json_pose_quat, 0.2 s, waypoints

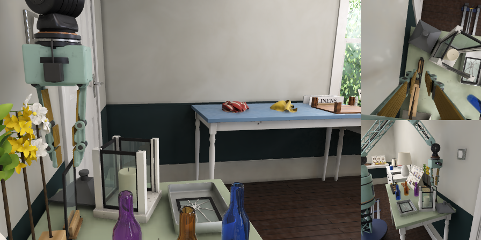R 730 -409 190, 1 0 -100, -100 0 -1, 31. Camera 565 215 399, -15 -97 -21, -99 15 0
{"arm": {"position": [0.730, -0.409, 0.190], "rotation": [0.004, -0.707, 0.707, -0.006], "gripper": 0.031}}

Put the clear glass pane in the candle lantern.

{"arm": {"position": [0.728, -0.411, 0.158], "rotation": [0.012, -0.707, 0.707, -0.010], "gripper": 0.016}}
